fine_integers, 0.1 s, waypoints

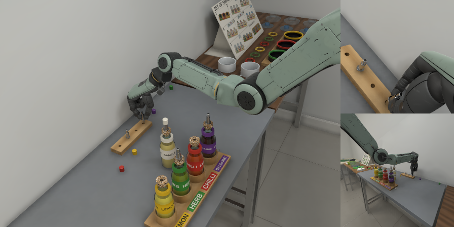R 767 37 58, 1 0 -100, 89 46 0, 0, tips 18 42 148, 22 67 150, 8 53 82, -13 49 73. Base. Camera -27 702 810, 56 -58 -59, -75 -66 -6
76710,3683,5836,16357,26726,2,0,1839,4191,14792,2208,6722,15003,829,5272,8169,-1341,4871,7333,0,0,0

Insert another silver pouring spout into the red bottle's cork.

72500,3589,10825,16373,26746,-5,10,2018,5275,14509,2351,5530,14581,832,5381,7608,-1344,5056,6841,42,0,5
